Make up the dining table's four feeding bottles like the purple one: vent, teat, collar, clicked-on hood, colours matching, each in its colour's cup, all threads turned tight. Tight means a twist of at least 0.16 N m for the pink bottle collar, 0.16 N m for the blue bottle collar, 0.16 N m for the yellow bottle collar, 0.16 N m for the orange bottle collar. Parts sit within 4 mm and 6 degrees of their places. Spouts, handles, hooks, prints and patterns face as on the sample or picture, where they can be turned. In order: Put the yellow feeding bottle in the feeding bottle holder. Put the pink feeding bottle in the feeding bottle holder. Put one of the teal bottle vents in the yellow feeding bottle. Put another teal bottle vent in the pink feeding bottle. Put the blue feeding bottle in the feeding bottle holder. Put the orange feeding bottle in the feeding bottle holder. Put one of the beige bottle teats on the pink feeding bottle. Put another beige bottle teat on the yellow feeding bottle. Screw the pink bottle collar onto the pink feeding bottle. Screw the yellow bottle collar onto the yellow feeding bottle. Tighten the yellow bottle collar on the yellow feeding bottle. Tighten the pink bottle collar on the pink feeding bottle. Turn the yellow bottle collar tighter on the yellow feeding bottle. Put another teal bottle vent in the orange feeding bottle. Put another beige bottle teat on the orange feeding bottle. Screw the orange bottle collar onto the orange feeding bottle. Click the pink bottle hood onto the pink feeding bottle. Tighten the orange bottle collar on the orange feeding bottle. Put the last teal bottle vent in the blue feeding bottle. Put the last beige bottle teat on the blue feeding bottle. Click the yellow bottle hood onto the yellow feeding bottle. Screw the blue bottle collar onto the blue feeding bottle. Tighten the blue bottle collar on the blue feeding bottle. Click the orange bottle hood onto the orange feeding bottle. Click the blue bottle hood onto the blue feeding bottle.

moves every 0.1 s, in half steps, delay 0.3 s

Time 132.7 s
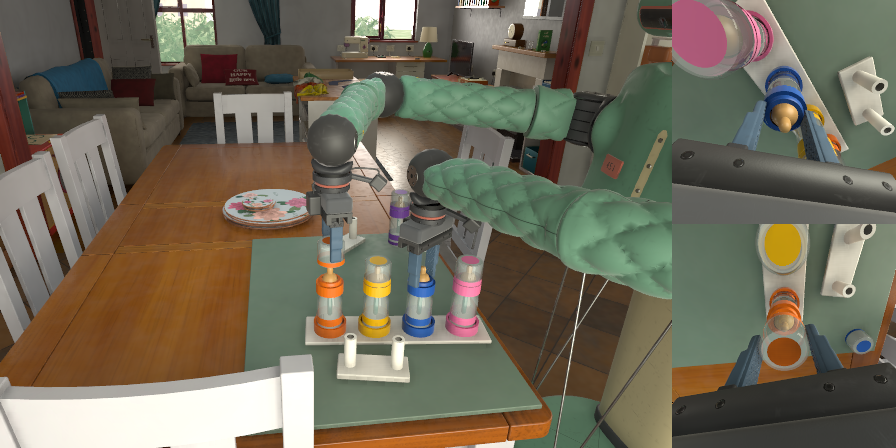C524 R499608459500600500525500403050e533551581 L544623460500600500428500431043e599554349

hold
R500512504 L504518502500504500526
R498526504 L504500502
R498532504 L504498502
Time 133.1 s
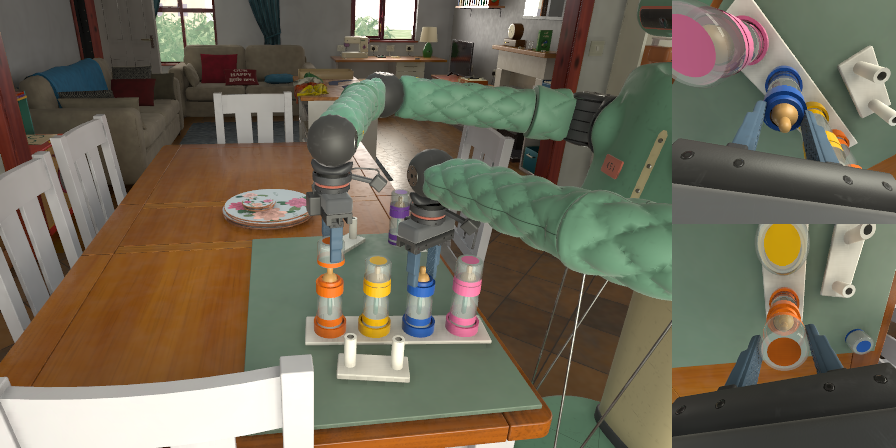C524 R499608459500600500525500403050e533551581 L544623461500600500422500437043e599554349

R502528502 L504494502500500500500
R506520502 L506486502500486500500
R506518504498500502490 L506478500500470500500e500492500
R504514504 L506462498500462500500e502482500
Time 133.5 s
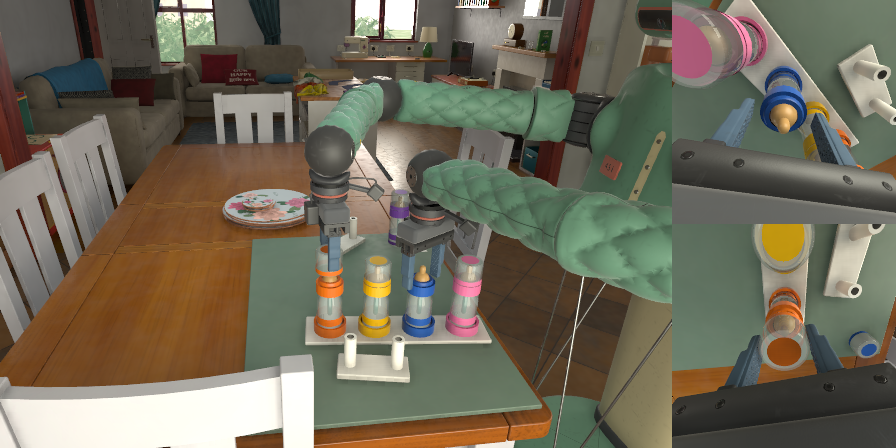C524 R498613459501600500525500403051e533554581 L543623460500600500421500438069e599554348

R502512502500500500500 L508442492500460500500
R500514502 L516434482500462500500
R502520502 L524434470500462500500
R502528502 L538452450498460500500
